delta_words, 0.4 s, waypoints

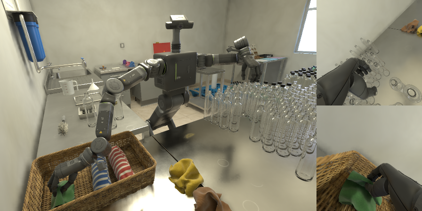R -406 537 474, -42 87 -27, -73 -50 -47, 0, tips 17 43 123, 21 58 126, 4 57 126, -13 49 122, -27 52 110. L 521 256 983, 0 100 0, -33 0 94, 46, tips 15 -16 124, 21 -78 125, 4 -78 125, -13 -78 122, -27 -80 110. Base. Camera 604, -2 38 93, 100 4 0

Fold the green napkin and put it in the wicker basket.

R right 2 up 13 away 2 tipleft 1t502525488i499481492m500492496r500500500l500500500 L right 0 tipaway 0 open 1t500501500i500500500m500500500r500500500l500500500 B500500500
